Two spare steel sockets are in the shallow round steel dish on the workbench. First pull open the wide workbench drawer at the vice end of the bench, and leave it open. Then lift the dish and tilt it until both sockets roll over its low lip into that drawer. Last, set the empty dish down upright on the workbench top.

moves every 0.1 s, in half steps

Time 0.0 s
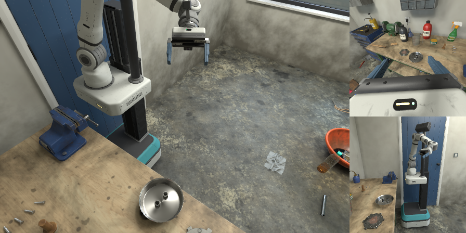C546 R517587389496539408400505506110e434535466

hold
R500494500
R500480500e500482500
R500464500e500464500
R498452499e500454500
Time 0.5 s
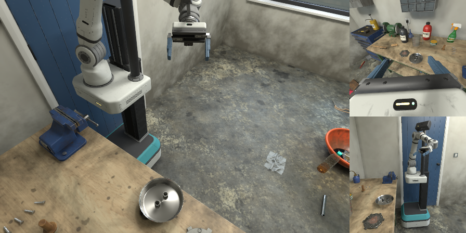C546 R517582389496539408400505506110e434531466

R498454499e498456499
R500460500e500458500
R500474500e502466499
hold
hold
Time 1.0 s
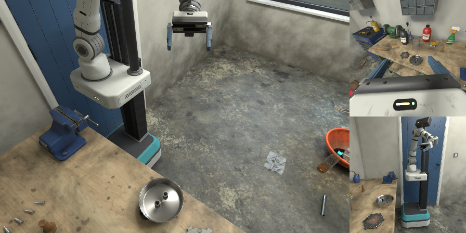C546 R517575389496539408400505506110e434522466

hold
hold
hold
R493520496501500502500
R486544492504500507496
R480566488508502517500
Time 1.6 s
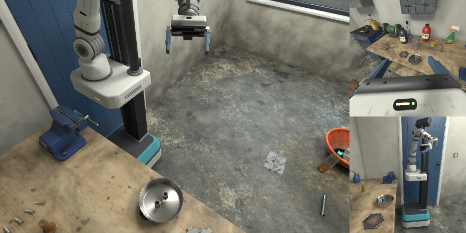C546 R516579388495540408400502506110e434522466

R475582487514502525488
R473592486516502532500
R471596486515502533489
R471598486515502533500
R473598486518502532489
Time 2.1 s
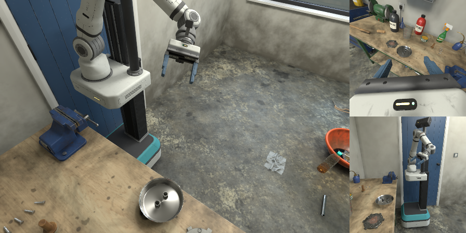C546 R508603385482548414403475506088e443526461

R473598486518502532500
R472598488518502532489
R472598488515502533500
R472596488515502533490
R472596488518502532500
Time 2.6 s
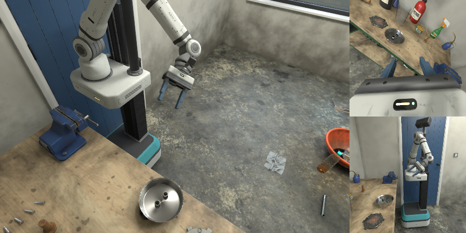C546 R501629381464553423416446502060e457536453

R473594486518502532490
R471594486516504532500
R472596488516502532492
R472594488518502532500
R470594487517502534500
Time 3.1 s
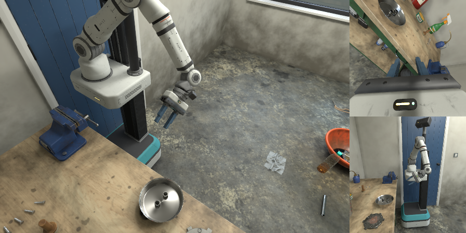C546 R494654378447551432435424494043e472551443

R469594485515502533500
R469592483516502532500
R468590483516502532500
R466590482518502532497
R464590481518502532500
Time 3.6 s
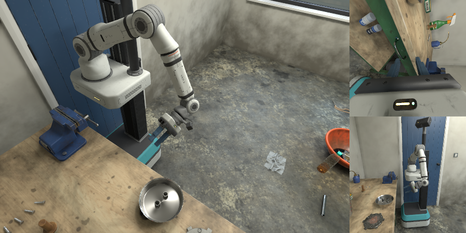C546 R485678374431542441460410482041e483574431

R460586478516502532500
R457578475513500529500
R458568473511500522500
R463552475507500512500
R469536479
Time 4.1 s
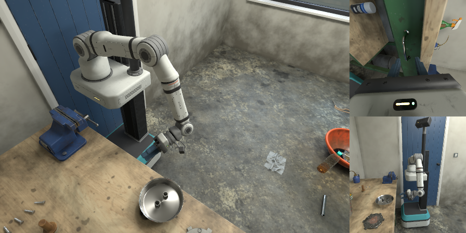C546 R474698367422532446481406472040e485595421

R482518489
R493506496
R500500500
hold
R498500499
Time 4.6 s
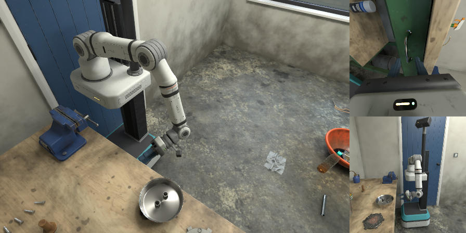C546 R472700366422532446481406472040e485597420

R488506492
R475512485
R464518480
R459520476
R459518476
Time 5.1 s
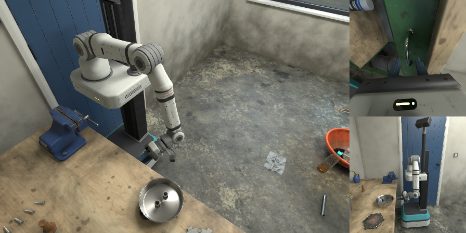C546 R464704361422532446481406472040e482599415

R463516477
R472514482
R479510486500500500460
R486506490
R491502493
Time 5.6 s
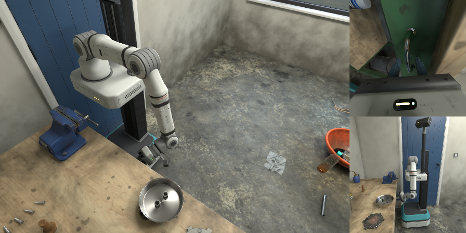C546 R458707357422532446481406472034e479601410

hold
hold
hold
hold
hold
hold
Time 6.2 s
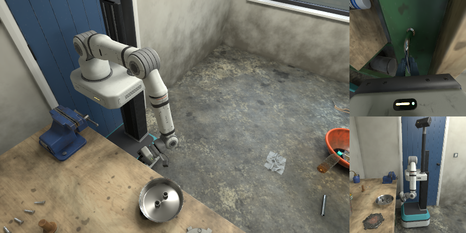C546 R458707357422532446480406472011e478601410

R504500507
R510500517
R522500533
R537500554
R551500577
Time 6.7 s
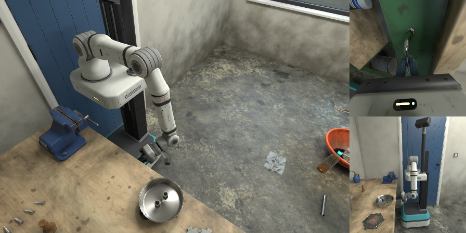C546 R461707361422532446480406472011e481600413

R558500589
R560500590507500498500
R560502590515498492500
R560504590524498488500
R560504590530500483500
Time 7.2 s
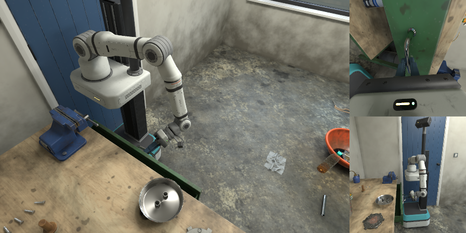C546 R477707384425541448475410465012e491596430

R558504589532500482500
R559504592534500483500
R559504592534500483500
R559506594533500480500
R559506592533500480500
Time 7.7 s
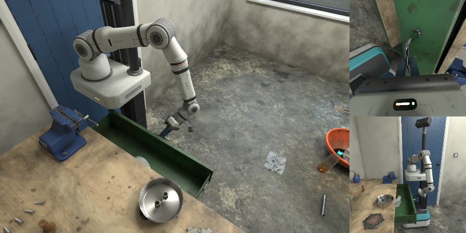C546 R492708408434566463460428443012e493585443

R559506594532500482500
R555506586529498485500
R546506573522498489500
R533504553514498494500
R521504535
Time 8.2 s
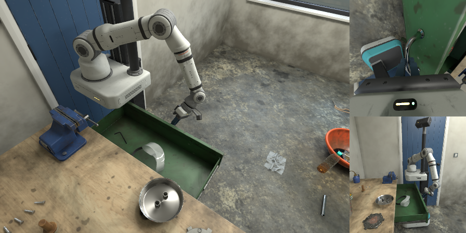C546 R506708428444579476452446431012e494580452

R511504522504500501520
R505504512504500501500
hold
hold
R499500498
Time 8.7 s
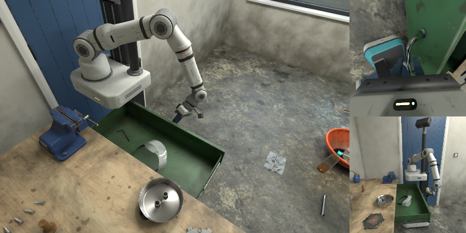C546 R508709431444580478452447430032e495581454

hold
hold
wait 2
R510480503
R519456507
R524430505497504497500
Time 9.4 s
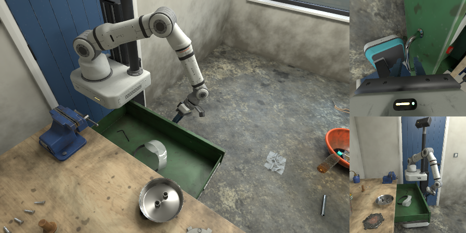C546 R510704431444580478452447430032e494579455

R519418497492510492500
R511416484487518486500
R503422476483524481500
R497428466481528478500
R493432459481528478500
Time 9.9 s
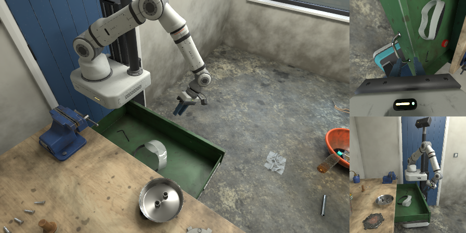C546 R512684427452584477434448446032e484561455

R487436451481528480500
R484442446481526480500
R484448439481526480500
R483452437481526480500
R482456432481526480500
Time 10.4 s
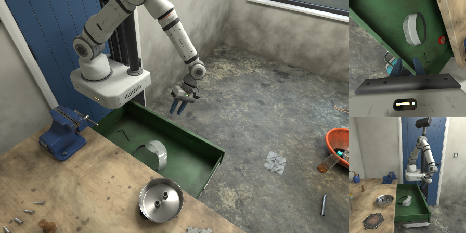C546 R508669412462588472415455473032e472548450

R482460431481526478500
R481464428481528478500
R479468426479528479500
R480472424479526479500
R480474424481526480500
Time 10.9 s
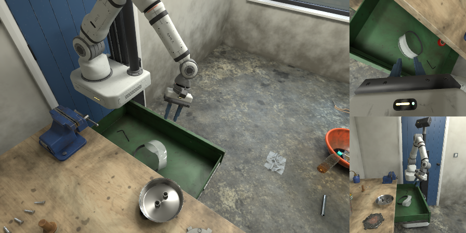C546 R503660393472589465404471503032e462541444

R481476422481526478500
R481482422481526478500
R479484421481526480500
R479486419479526479500
R480490417479526479500
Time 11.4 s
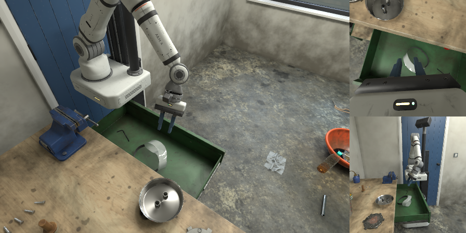C546 R498655372479587455405492530032e455540438

R479492419481526478500
R481496420481526478500
R481500420479526479500
R482504418479526479500
R482508418481526480500
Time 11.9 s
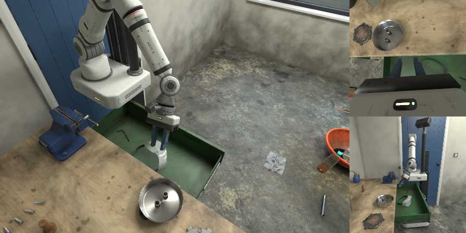C546 R493655351483582445416517551032e453543429

R480514424483526481500
R482518431485522481500
R487524444487514486500
R489524457491508493500
R494516477
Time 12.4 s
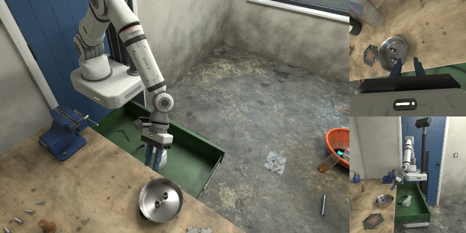C546 R488660334484577438429534561032e453550420

R498504491
R500500500
hold
R501504498
R495516488
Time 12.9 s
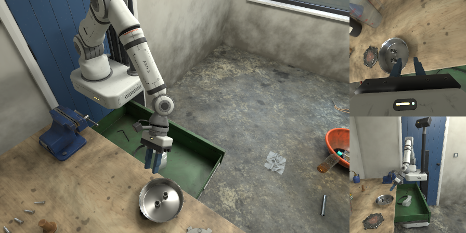C546 R488661333484577438429535561032e453550419

R491530474
R488544461
R487550457
R489542464
R493530475500500500468
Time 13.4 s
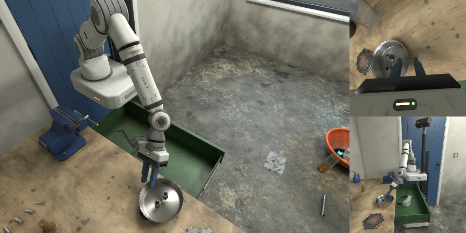C546 R485672324484577438429534561032e454559411

R496516486
R498508493
hold
R500500500
hold
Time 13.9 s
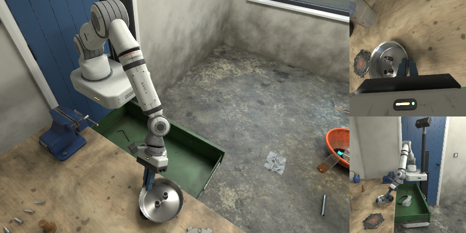C546 R485674322484577438429535561003e455561409

hold
hold
hold
R502488501
R503474505
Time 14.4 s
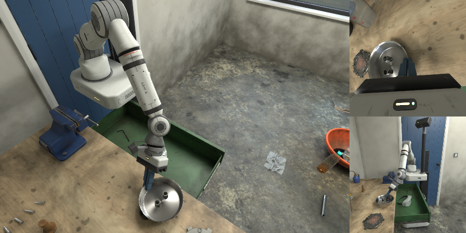C546 R485673322483577438429534561002e455561409

R510456515499498498500
R518444532499496498500
R528448556499488498500
R535462574498480499500
R538480588498476499500
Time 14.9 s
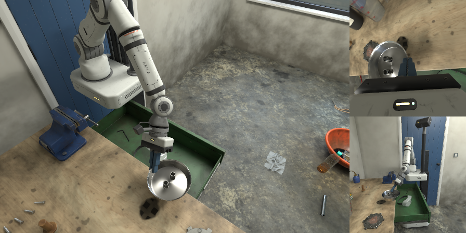C546 R491662335491577437422534553002e453551419

R537492591500474500500
R532500594505474505500
R523502596507476512500
R516504590506482514500
R511508580505488512500
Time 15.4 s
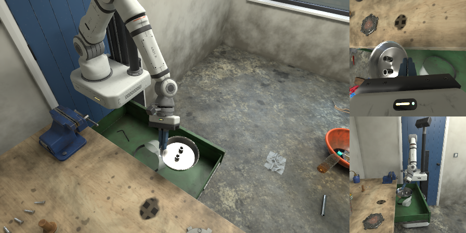C546 R498663359497579439411525537002e455543431

R505508562504494509500
R502506544
R499504525
R500500508
hold
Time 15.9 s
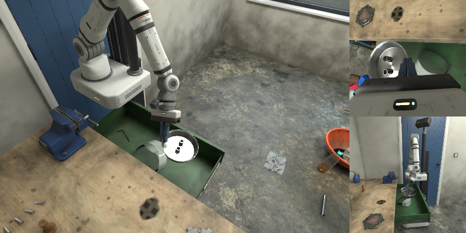C546 R498664367495580440409521536002e457542435

hold
R498490493501494502500
R497484487504488509500
R495480480504484516500
R496480476505480520500
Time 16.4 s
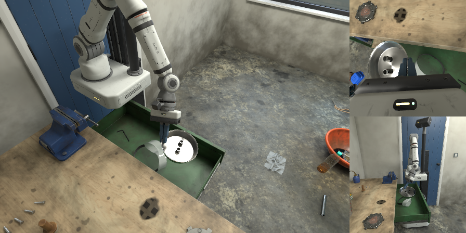C546 R498662364493581442405511528002e455542435

R497480472506476523500
R498484470504476524500
R500490471503476526500
R501496473503476526500
R505500474501474525500
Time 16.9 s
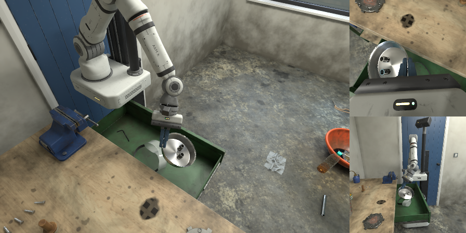C546 R497660357486582444401487506002e456544431

R507504475499474525500
R511506476497474526500
R512506479497476526500
R516506480497476526500
R518508482495474526500
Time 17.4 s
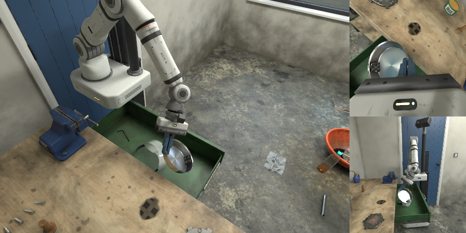C546 R501662351479576439409462484002e461550428

R519510485493474525500
R520510487493476525500
R524512490493476525500
R525512493491474524500
R524514496489474524500
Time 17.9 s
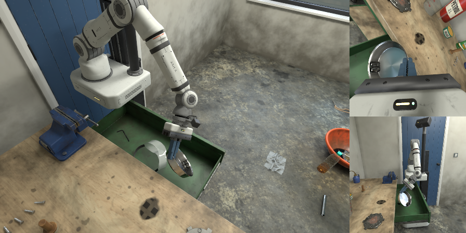C546 R506665348477566428426440468002e468557427

R525514499490474522500
R529516502487476523500
R528516504485476523500
R527516508485474523500
R526514510486474521500
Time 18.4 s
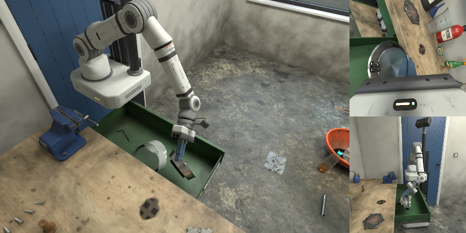C546 R514670348483552416449422462002e475565428

R528510512484476520500
R529506514482476520500
R528500518480474519500
R526496520480474519500
R523496523480476519500
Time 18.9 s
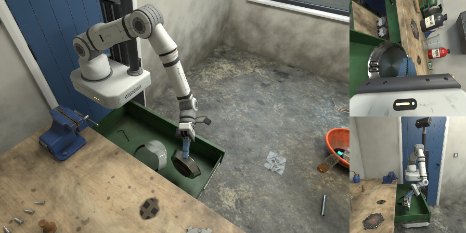C546 R521671352495535406473409468002e481571431

R523496523478476519500
R522494525477476516500
R520494526477476514500
R517498528478476512500
R513500527480480511500
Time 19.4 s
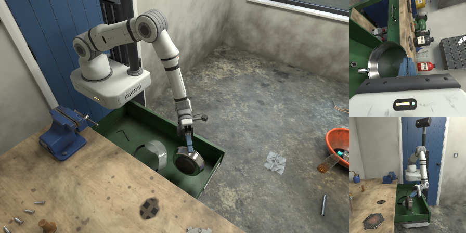C546 R526670359513516402491402483002e485575433

R509500521483484508500
R504500516488488507500
R502500507
hold
hold
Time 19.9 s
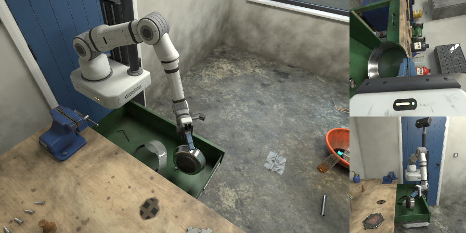C546 R527671362519510402496401489002e486578434

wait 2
R498498501498500501500
R496488501498502499500
R494472498500504494500
R490460497502510484500
R484460498505516476500
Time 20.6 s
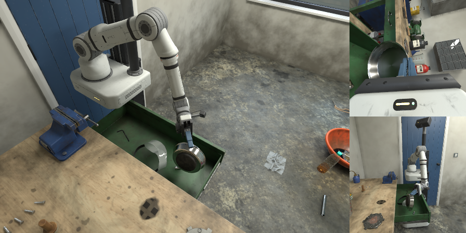C546 R526665361515510402488401488002e485574435

R482462497506518471500
R480464496507520469500
R480462496507520469500
R480464498505522468500
R480466498505522468500
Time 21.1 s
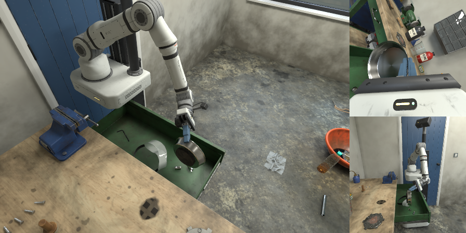C546 R521656361500514401458410487002e481566437

R480468496505520468500
R480468496507520467500
R478468496507522467500
R477472493505522468500
R478474490505520468500
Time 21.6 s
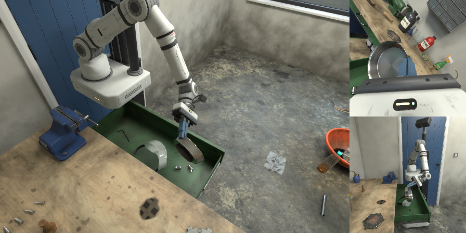C546 R515649359487523403432427492002e477559439

R477478487507520469500
R474480482507522467500
R472488480505522466500
R473494478505520466500
R472500475507520469500
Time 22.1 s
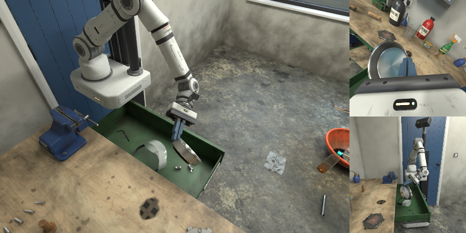C546 R508646354477534409413451503002e471553437

R474502476507520469500
R474506476507522467500
R475510476507520467500
R475512476505520466500
R477514477505520466500
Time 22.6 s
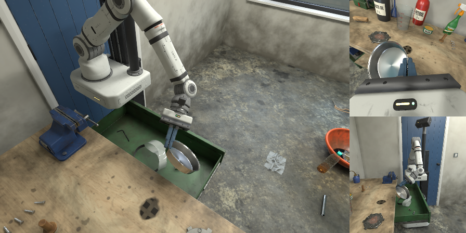C546 R502649348473548416404478518002e466551433

R477514477507522467500
R479514478507522469500
R479516478507520469500
R483518479505520466500
R483516479505520466500
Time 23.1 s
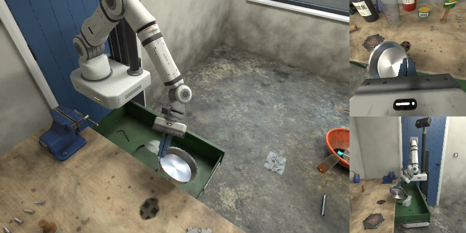C546 R497654342474561425407504536002e462551427

R485518479507520467500
R487518480507520467500
R487518480507522467500
R489520478507522467500
R490520476505520466500
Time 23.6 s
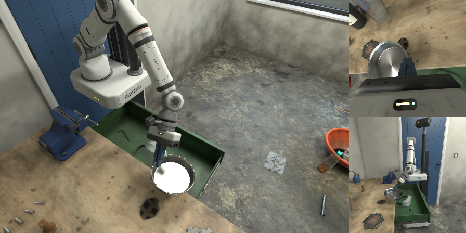C546 R493659336480573435421527555002e458551422

R483526466504516472500
R468534445504512480500
R462546435
R468554445499502496500
R482548470
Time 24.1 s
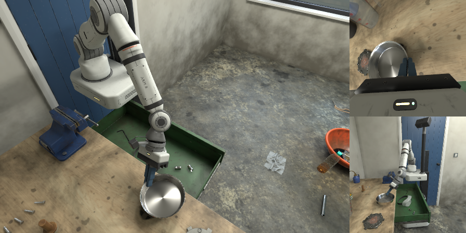C546 R485671323484577438429534561002e454558411

R493532490
R499516498
R500506500
R500502500
hold
hold
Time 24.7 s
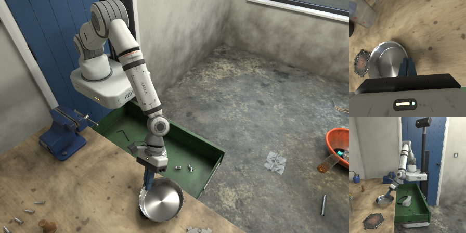C546 R485674322485576437429535561002e455561409

R500498500
hold
hold
hold
R500500500500500500513
hold
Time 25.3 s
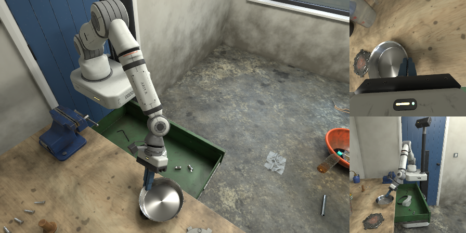C546 R485674322484577438428535561002e455561409

hold
hold
hold
hold
R501494504500500500517
